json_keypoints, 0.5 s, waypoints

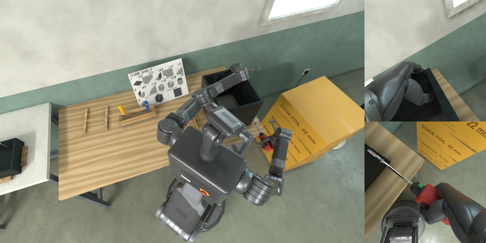R 457 -190 811, -48 48 -74, 66 -35 -66, 0, tips 19 38 119, 20 51 121, 6 31 98, -10 35 107, -24 47 99. L 756 187 1025, 36 4 -93, -64 -72 -27, 48, tips 15 -16 125, 21 -78 126, 4 -78 125, -12 -78 122, -27 -81 110. Base. Camera -278 -88 2033, 41 31 -86, 58 -81 -2
{"right": {"points": [514.9, -247.3, 899.5, 450.8, -186.6, 817.7, 464.0, -193.7, 804.5], "thumb": [19.0, 37.7, 119.4], "index": [20.3, 50.6, 120.8], "middle": [5.6, 30.7, 98.1], "ring": [-10.2, 35.3, 106.8], "little": [-24.0, 47.1, 99.3]}, "left": {"points": [713.6, 182.1, 1137.1, 734.7, 162.2, 1015.8, 778.1, 210.8, 1034.3], "thumb": [15.0, -15.7, 124.5], "index": [20.9, -78.4, 125.6], "middle": [3.7, -78.5, 125.0], "ring": [-12.4, -78.5, 121.9], "little": [-27.3, -81.0, 109.6]}, "base": [0.0, 0.0, 0.000]}

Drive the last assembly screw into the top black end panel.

{"right": {"points": [518.7, -241.9, 900.7, 454.6, -181.6, 818.5, 467.9, -188.6, 805.4], "thumb": [19.6, 69.3, 104.9], "index": [19.4, 34.0, 112.9], "middle": [6.3, 22.7, 83.1], "ring": [-10.2, 32.8, 104.6], "little": [-19.2, 38.3, 93.9]}, "left": {"points": [712.0, 179.2, 1135.4, 733.0, 159.4, 1014.1, 776.3, 207.8, 1032.5], "thumb": [14.6, -16.2, 124.7], "index": [20.9, -77.4, 125.6], "middle": [3.8, -77.7, 125.7], "ring": [-12.3, -78.4, 122.0], "little": [-27.4, -81.0, 109.6]}, "base": [0.1, -0.1, 0.000]}
